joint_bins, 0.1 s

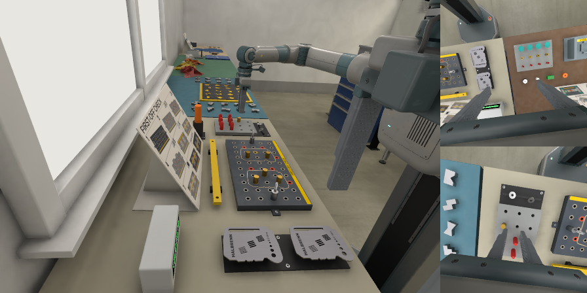R joints 94 73 -93 101 -88 91 -153, 540 -515 84, -1 0 -100, 0 100 0, 35. L joints 123 58 -101 92 108 -107 35, 570 429 314, 0 0 -100, 0 100 0, 128. Torso joints 687. Base. Camera 746 581 485, -9 -87 -49, -100 7 6

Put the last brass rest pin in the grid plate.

123 129 127 125 126 122 125 69 128 128 128 128 128 128 128 255 128 128 128 128
